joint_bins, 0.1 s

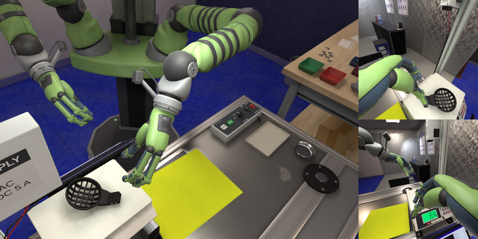R joints 13 31 25 115 -51 -14 48, 651 -19 1096, 8 65 -75, 95 18 25, 21, tips 14 23 147, 23 59 144, 6 59 144. L joints 30 60 69 78 -91 46 75, 835 127 1125, 15 -54 -83, -96 -28 0, 57, tips 15 -5 146, 23 -76 144, 6 -77 144. Torso joints 528. Camera 1203 211 1625, -73 4 -68, -2 100 8

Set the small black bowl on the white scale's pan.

128 128 128 128 128 128 128 47 128 128 128 128 128 128 128 128 128 128 128 128 128 128 128 128 122 128 128 128 128 128 128 128 128 128 128
